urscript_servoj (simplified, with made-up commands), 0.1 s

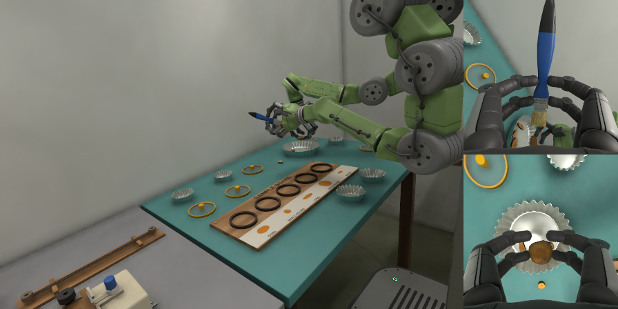R joints -18 3 53 51 111 145 -38, 526 -100 73, -2 -19 -98, -99 10 0, 20, tips 18 -20 129, 18 16 128, -18 25 130, -18 -25 130. L joints -16 -38 24 123 142 38 -8, 513 139 206, 98 -2 -18, 15 -43 89, 10, tips 18 15 130, 18 -11 130, -18 -18 130, -18 19 130. Torso joints 687. Base. Camera -169 890 413, 75 -59 -30, -65 -74 -15
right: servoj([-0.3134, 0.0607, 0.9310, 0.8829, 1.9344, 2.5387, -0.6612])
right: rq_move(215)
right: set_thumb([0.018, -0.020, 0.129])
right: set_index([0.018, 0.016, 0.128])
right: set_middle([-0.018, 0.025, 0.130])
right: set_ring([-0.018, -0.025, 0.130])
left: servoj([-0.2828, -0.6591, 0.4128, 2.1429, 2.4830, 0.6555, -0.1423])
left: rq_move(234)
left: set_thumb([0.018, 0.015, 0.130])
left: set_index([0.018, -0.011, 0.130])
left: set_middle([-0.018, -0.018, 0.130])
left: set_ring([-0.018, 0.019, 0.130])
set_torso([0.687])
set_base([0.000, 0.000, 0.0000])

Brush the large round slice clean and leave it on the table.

right: servoj([-0.3117, -0.0851, 1.1227, 0.9233, 1.9438, 2.6482, -0.8396])
right: rq_move(199)
right: set_thumb([0.018, -0.022, 0.131])
right: set_index([0.018, 0.022, 0.131])
right: set_middle([-0.018, 0.022, 0.131])
right: set_ring([-0.018, -0.021, 0.131])
left: servoj([-0.2986, -0.6547, 0.4081, 2.1420, 2.4543, 0.6638, -0.1191])
left: rq_move(255)
left: set_thumb([0.018, 0.011, 0.129])
left: set_index([0.018, 0.000, 0.123])
left: set_middle([-0.018, -0.009, 0.125])
left: set_ring([-0.018, 0.009, 0.126])
